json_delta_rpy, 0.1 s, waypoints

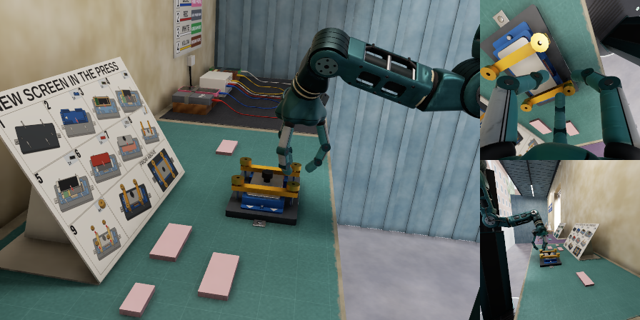R 245 313 92, -1 0 -100, -99 -17 1, 40, tips 0 -28 153, 25 14 153, -25 14 152. Base. Camera -486 620 408, 90 -23 -37, -23 -97 5

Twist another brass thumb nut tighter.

{"arm": {"position": {"x": 21.0, "y": -9.3, "z": -0.7}, "rotation": {"roll": 0.2, "pitch": 0.0, "yaw": 11.0}, "grip": 0.28, "thumb": {"thumb_x": 0.0, "thumb_y": -0.3, "thumb_z": 0.1}, "index": {"index_x": -0.1, "index_y": -0.2, "index_z": 0.0}, "middle": {"middle_x": -0.1, "middle_y": 0.6, "middle_z": -0.7}}, "base": {"forward": 0.1, "left": 0.0, "turn_left": 0.0}}
